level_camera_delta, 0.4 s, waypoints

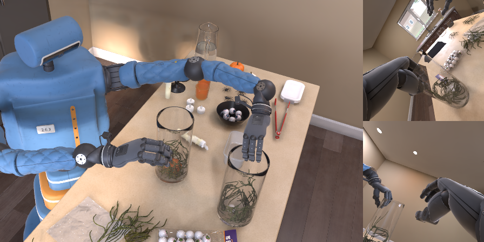R 4 783 747, 90 43 0, 42 -88 -22, 36, tips 17 21 123, 26 73 124, 6 73 125, -15 74 121. L 285 867 860, 6 93 -36, 37 31 88, 1, tips 17 -42 123, 25 -62 123, 6 -57 125, -14 -67 120. Camera 1087, 5 65 76, 100 -7 0

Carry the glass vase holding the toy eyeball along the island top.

R500500499500500500501t500500500i500501501m500500500r500500500 L502479499498500500502t500501500i500499500m500499500r500498500
